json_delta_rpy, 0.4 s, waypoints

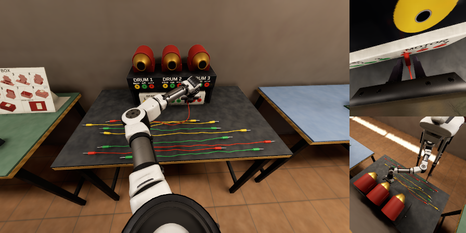R 946 -142 854, 50 -1 -87, -3 -100 0, 27. Base. Head -4 44. Camera 252 -5 1379, 72 -5 -69, -6 -100 0

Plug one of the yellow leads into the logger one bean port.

{"arm": {"position": {"x": -31.5, "y": -0.1, "z": 24.9}, "rotation": {"roll": -0.2, "pitch": 0.2, "yaw": -13.1}}, "base": {"forward": 0.1, "left": 0.0, "turn_left": 0.0}}
